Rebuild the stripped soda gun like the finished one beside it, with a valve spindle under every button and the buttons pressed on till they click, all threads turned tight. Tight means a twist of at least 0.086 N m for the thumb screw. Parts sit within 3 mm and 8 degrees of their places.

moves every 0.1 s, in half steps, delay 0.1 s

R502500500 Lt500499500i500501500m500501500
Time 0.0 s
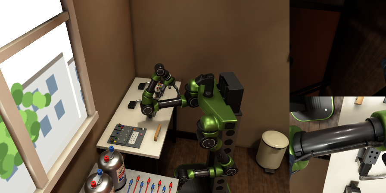C535 R535782653500600500400500496126t500425646i512574647m488574647e490808648 L515941547416554496554584503126t500575645i512426647m488426647e637880553

L505502505500502498500t500491500i500509500m500509500
L513508509500504492500t500488500i500512500m500512500
L527518518500508484500t500489500i500511500m500511500
R502498501 L540526527500512477500t500489500i500511500m500511500
L552532534500516469500t500489500i500511500m500511500
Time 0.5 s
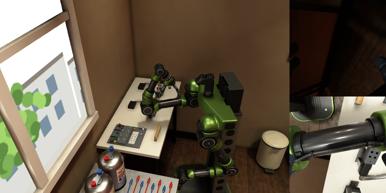C535 R535783652500600500400500496126t500425646i512574647m488574647e490808648 L517943548418557498557582501109t500564646i512437647m488437647e637880552

L563536538499518463500t500489500i500511500m500511500
L571534537498520461500t500489500i500511500m500511500
L575532536496520460500t500489500i500511500m500511500
L579528534494522460500t500489500i500511500m500511500
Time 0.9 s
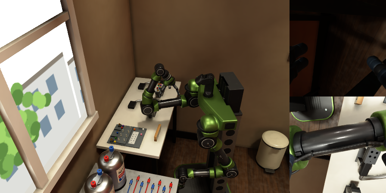C535 R535782653500600500400500496126t500425646i512574647m488574647e490808648 L527949555430572505571570495084t500551646i512450647m488450647e637880547

L580524529494522460500t500489500i500511500m500511500
L578520523493522463500t500489500i500512500m500512500
L575514520493522465500t500488500i500512500m500512500
L564510515493520471500t500488500i500512500m500512500
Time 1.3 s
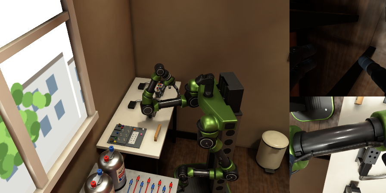C535 R535782653500600500400500496126t500425646i512574647m488574647e490808648 L540954560449585510584552484058t500538646i512463647m488463647e637880541

L549506512494516477500t500487500i500513500m500513500
L531504509496512484500t500487500i500513500m500513500
Lt500493500i500505500m500506500
L507500502t500487495i500510497m500510497
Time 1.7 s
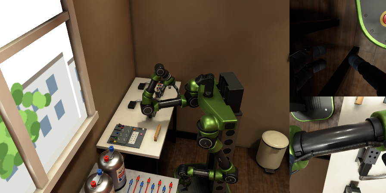C535 R535782653500600500400500496126t500425646i512574647m488574647e490808648 L549955562463592511588539473028t500523646i512478647m488478647e635880536

Lt500496500i500505500m500505500
Lt500489496i500509497m500509497
Lt500480490i500516493m500516493
Lt500497499i500503499m500503499
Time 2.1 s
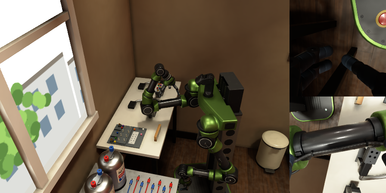C535 R535782653500600500400500496126t500425646i512574647m488574647e490808648 L550955562464593511588537472011t500513644i512486646m488486646e635880536

R502494500 L500494500t500509504i500495503m500495503
R502484500e500486500 L502484500e500486502
R502472500e500474500 L502472500e500472500
R502460501e500462500 L502460500e500458500
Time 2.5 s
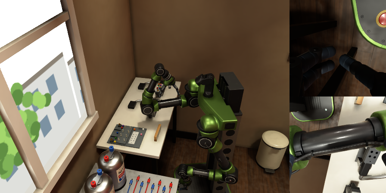C535 R535782652500600500400500496126t500425646i512574647m488574647e490807648 L550954562464593511588537472008t500513644i512487646m488488646e635880536

R502452501e500452500 L500450500e500452500
R502440501e500442500 L500440500e500448500
R502436501e500436500 L500436502e500446500
R502438501e500440500 L502438501e500446500
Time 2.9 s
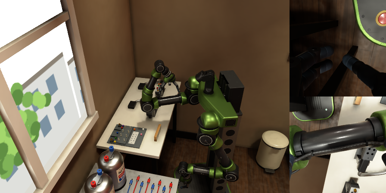C535 R535774653500600500400500496126t500425646i512574647m488574647e490799648 L550947562464593511588537472013t500516645i512486647m488486647e635872536

R504444501e500444500 L502442501e500446500
R502446500e500446500 L502446500e500446502
R502444500e500446500 L500444500e500446502
R502446500e500448500 L500446500e499446502
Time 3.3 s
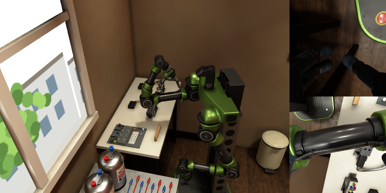C535 R535765653500600500400500496126t500425646i512574647m488574647e490790648 L550938563464593511588537472013t500516645i512486647m488486647e635863536

R502446501e500446500 L500446500e498446500
R502444501e500444500 L500444500e500446500
R502444501e500446500 L502446500e500446500
R502446501e500448500 L502446500e500446500
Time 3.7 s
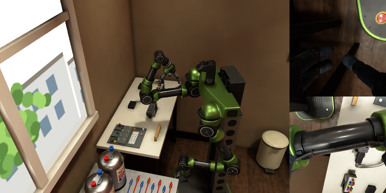C535 R535755653500600500400500496126t500425646i512574647m488574647e490780648 L550928562464593511588537472013t500516645i512486647m488486647e635854536

R504446499e500448500 L502446501e500446500
R504448499e500450500 L500448502e498446500
R502444500e500444500 L500442502e500446500
R502446501e500448500 L500446500e500446502
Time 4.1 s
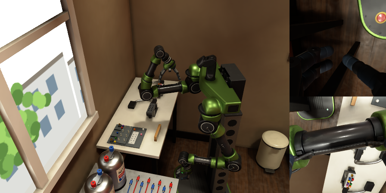C535 R535747653500600500400500496126t500425646i512574647m488574647e490771648 L550920562464593511588537472013t500516645i512486647m488486647e635845536

R502446501e500448500 L502446500e500446502
R502444501e500446500 L502446500e500446502
R502446501e500448500 L502446500e500446500
R502444501e500446500 L502444500e500446500
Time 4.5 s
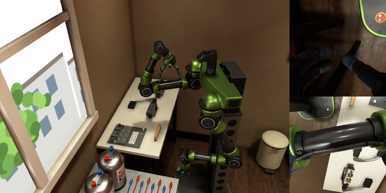C535 R535737653500600500400500496126t500425646i512574647m488574647e490763648 L550910562464593511588537472013t500516645i512486647m488486647e635836536

R502446501e500448500 L502446500e500446500
R502446500e500448500 L500446502e498446500
R504450499e500450500 L500448502e498446500
R504456499e502458500 L500454502e496446501
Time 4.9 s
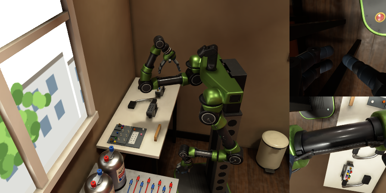C535 R535728653500600500400500496126t500425646i512574647m488574647e490754648 L550901562464593511588537472013t500516645i512486647m488486647e635827536

R502466501e500466500 L502466500e499456502
R502476501 L502478500e499470502
R502488501
hold
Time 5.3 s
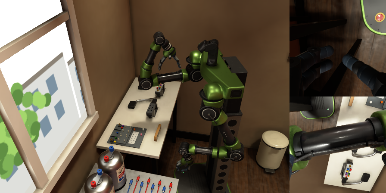C535 R535722653500600500400500496126t500425646i512574647m488574647e490748648 L550895562464593511588537472013t500516645i512486647m488486647e635819536

hold
hold
R502496501 L500496502
R502490501e500492500 L502490501e500494500
R502480501e500482500 L502480500e500482502
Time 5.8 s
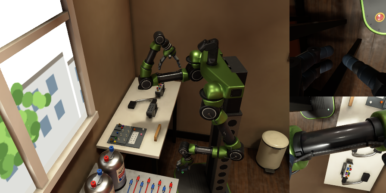C535 R535721653500600500400500496126t500425646i512574647m488574647e490747648 L550894562464593511588537472013t500516645i512486647m488486647e635819536

R502468500e500470500 L502468500e500470502
R504458499e500458500 L502456500e499458502
R504446499e500448500 L502446500e500450500
R504436501e500436500 L502436501e500446500
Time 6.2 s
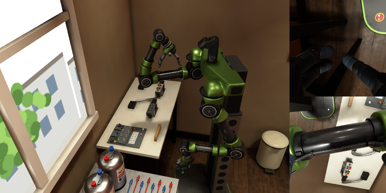C535 R535716652500600500400500496126t500425646i512574647m488574647e490743648 L550889562464593511588537472013t500516645i512486647m488486647e635815536

R502434501e500436500 L500436502e500446500
R502440501e500440500 L500438502e500446500
R502444501e500446500 L500444500e500446502
R502446501e500446500 L502444500e500446502
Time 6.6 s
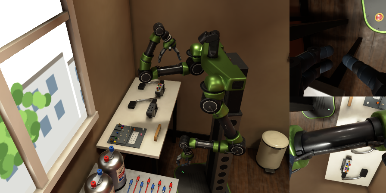C535 R535706653500600500400500496126t500425646i512574647m488574647e490732648 L550879563464593511588537472013t500516645i512486647m488486647e635806536

R502444501e500444500 L502444500e500446502
R502446501e500446500 L502446500e500446500
R504444499e500446500 L502444501e498446500
R504446499e500448500 L502446501e498446500
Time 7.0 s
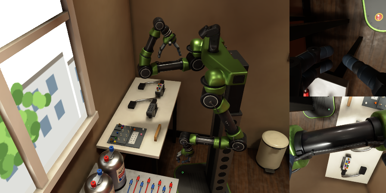C535 R535697653500600500400500496126t500425646i512574647m488574647e490723648 L550870562464593511588537472013t500516645i512486647m488486647e635797536

R504444499e500446500 L500444502e498446500
R502442501e500444500 L500444500e500446502
R502444501e500446500 L502444500e500446502
R502444501e500446500 L502444500e500446502
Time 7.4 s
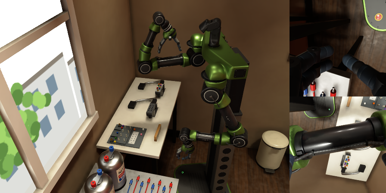C535 R535687652500600500400500496126t500425646i512574647m488574647e490714648 L550860562464593511588537472013t500516645i512486647m488486647e635788536

R502448501e500450500 L502448501e500446500
R504448501e500448500 L502448501e498446500
R504446501e500446500 L502444501e498446500
R504444501e500446500 L502444500e499446502
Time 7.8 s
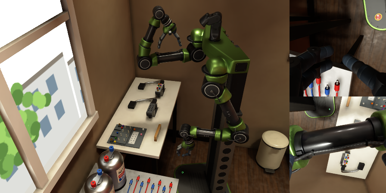C535 R535679653500600500400500496126t500425646i512574647m488574647e490705648 L550852563464593511588537472013t500516645i512486647m488486647e635779536

R502444501e500446500 L502444500e499446502
R502444501e500446500 L502446500e499446502
R502444501e500446500 L502444500e498446500
R502446500e500446500 L502444501e498446500
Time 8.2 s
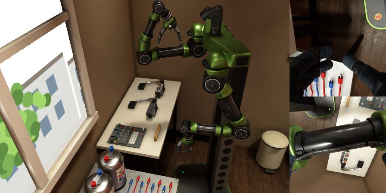C535 R535671653500600500400500496126t500425646i512574647m488574647e490696648 L550844562464593511588537472013t500516645i512486647m488486647e635770536

R502450500e500452500 L502450501e498446500
R504460499e502460500 L502458501e496448501
R504470501 L500470500e497462503
hold
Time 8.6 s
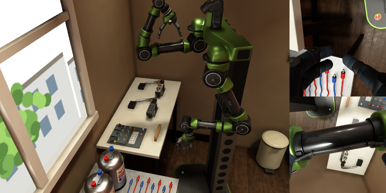C535 R535662652500600500400500496126t500425646i512574647m488574647e490688648 L550835562464593511588537472013t500516645i512486647m488486647e635761536

hold
hold
hold
B500500498
B499501491
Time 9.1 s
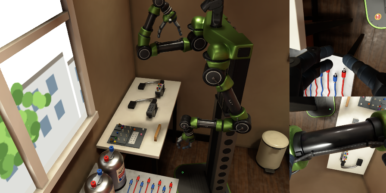C535 R535661653500600500400500496126t500425646i512574647m488574647e490686648 L550833562464593511588537472013t500516645i512486647m488486647e635758536

B499502480
B498503469
B498504459
B497505450
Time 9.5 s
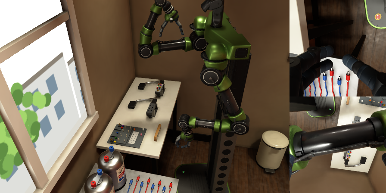C535 R539661656500600500400500503126t500425646i512574647m488574647e493686654 L547833566465593514586537466013t500516645i512486647m488486647e631758534

B497506442
B496507435
B496507429
B496507425
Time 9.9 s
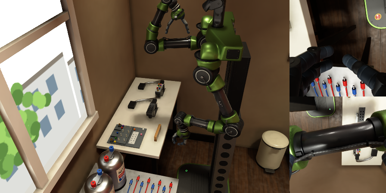C535 R551661665500600500402500521126t500425646i512574647m488574647e505686670 L542833574468593520578537451013t500516645i512486647m488486647e620758528

B496508423
B495508422
B495508423
B496508426
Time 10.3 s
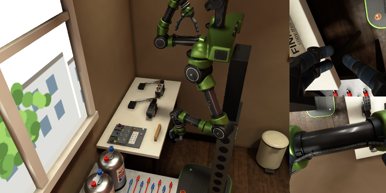C535 R568661673500600500410500543126t500425646i512574647m488574647e524686688 L538833587474593527565537433013t500516645i512486647m488486647e603758523

B496507430
B496506435
B497506441
B497505450
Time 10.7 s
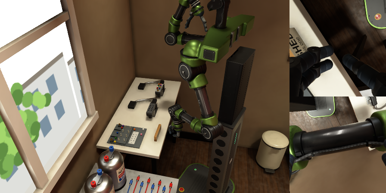C535 R585660676500600500421500561126t500425646i512574647m488574647e546686701 L538833598480593532549537422013t500516645i512486647m488486647e587758523

B498504459
B498503469
B499502480
B499501491
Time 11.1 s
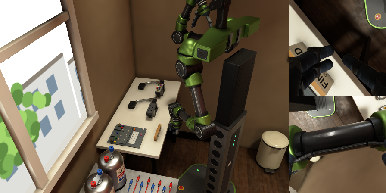C535 R594661677500600500429500570126t500425646i512574647m488574647e559686706 L538833605484593534540537416013t500516645i512486647m488486647e577758524

hold
hold
L496488499500504500500
L486476502500508502500
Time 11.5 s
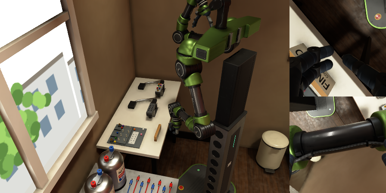C535 R594660677500600500429500571126t500425646i512574647m488574647e561686707 L538833605484593534539537416013t500516645i512486647m488486647e576758524

L463468507501516504500
L437466514501522506500
L412464520501528510500
L396460522500534515500
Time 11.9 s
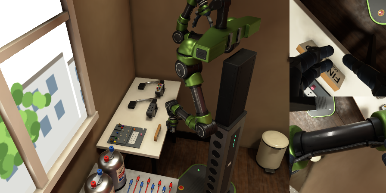C535 R594660677500600500429500571126t500425646i512574647m488574647e561686707 L533829606485592536532538414013t500516645i512486647m488486647e580759528

L384458523494536518500
L378460525490536519500
L376466525486536518500
L374470526482534517500
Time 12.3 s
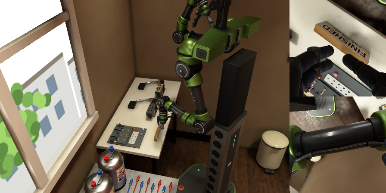C535 R594660677500600500429500571126t500425646i512574647m488574647e561686707 L512822611485592536509538408013t500516645i512486647m488486647e580765542

L374478526477534514500
L377482527473534509500
L379488529469534502500
L381492528468532498500
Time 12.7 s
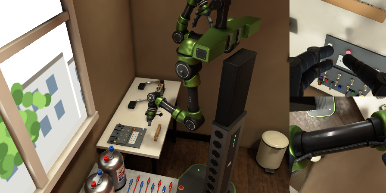C535 R594660677500600500429500571126t500425646i512574647m488574647e561686707 L491819615485595527487526404013t500516645i512486647m488486647e568770557

L383496528467532494500
L389498526468530489500
L395498525470530489500
L406498520475526490500
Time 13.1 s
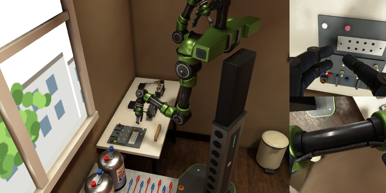C535 R594660677500600500429500571126t500425646i512574647m488574647e561686707 L472819619493599511471509405013t500516645i512486647m488486647e550771573

L428496516482522492500
L451496510486516493500
L474496504
hold
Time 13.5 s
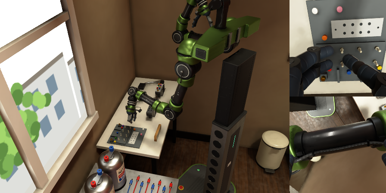C535 R594660677500600500429500571126t500425646i512574647m488574647e561686707 L460818621500600501459501409013t500516645i512486647m488486647e536768583

hold
hold
hold
hold
hold
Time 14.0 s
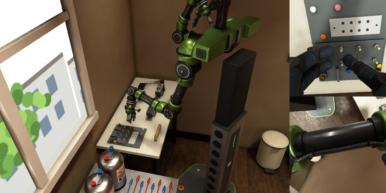C535 R594660677500600500429500571126t500425646i512574647m488574647e561686706 L459818621500600500459500409013t500516645i512486647m488486647e535768584

hold
hold
L504500499
hold
hold
L502498500
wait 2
L500484502
L498474507500502500500
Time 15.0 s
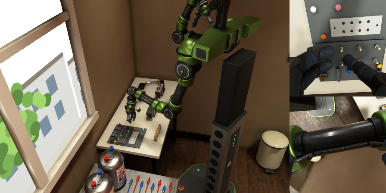C535 R594660677500600500429500571126t500425646i512574647m488574647e561686707 L459818622500600500459500409013t500516645i512486647m488486647e535768584

L491472521502510500500
L484484535501518498500
L480512542503528495500
L478538543502534493500
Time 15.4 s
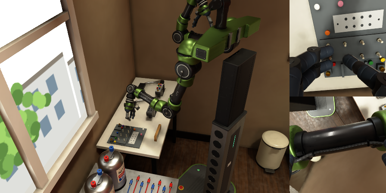C535 R594660677500600500429500571126t500425646i512574647m488574647e561686707 L457815625501600501453501412013t500516645i512486647m488486647e533767586

L481566538502540493500
L484582533502544493500
L488588526502544493500
L491586521502542493500
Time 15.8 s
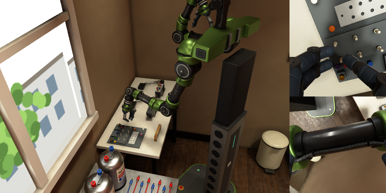C535 R594660677500600500429500571126t500425646i512574647m488574647e561686707 L454826632506600501434504425013t500516645i512486647m488486647e530765590

L493572514501532496500
L496556507501524498500
L500534502
hold
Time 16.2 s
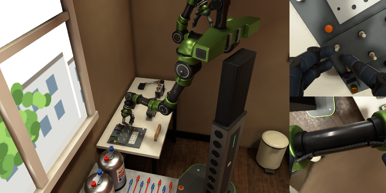C535 R594660677500600500429500571126t500425646i512574647m488574647e561686707 L452838634509600500422507438013t500516645i512486647m488486647e527764591

hold
hold
L502498500
hold
L502502500
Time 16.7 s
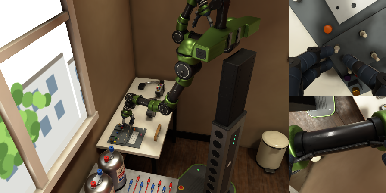C535 R594660677500600500429500571126t500425646i512574647m488574647e561686707 L452839634509600500421507439013t500516645i512486647m488486647e527764591

L502512501
L502520501
L500524502
L500520500
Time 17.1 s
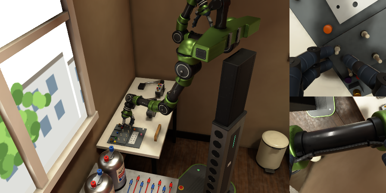C535 R594660677500600500429500571126t500425646i512574647m488574647e561686707 L452841635509600500421507439013t500516645i512486647m488486647e527764592

hold
hold
hold
Lt500496500i500505500m500505500
hold
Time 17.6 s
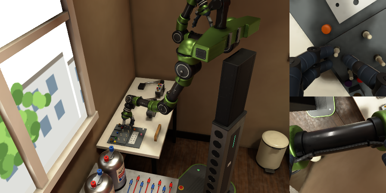C535 R594660677500600500429500571126t500425646i512574647m488574647e561686707 L452844635509600500421507439013t500516645i512486647m488486647e526764592

Lt500495500i500505500m500505500
Lt500495500i500505500m500505500
Lt500495500i500505500m500505500
Lt500495500i500505500m500505500
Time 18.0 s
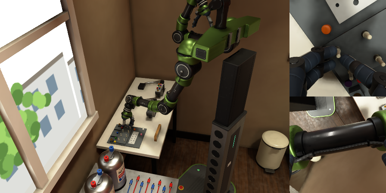C535 R594660677500600500429500571126t500425646i512574647m488574647e561686707 L452844635509600500421507439003t500511645i512491647m488491647e526764592

L504490499t500499499i500502499m500501499
L504476499t500497497i500505497m500502498
L509462504500502500500t500494497i500507497m500503498
L518448514i500506497
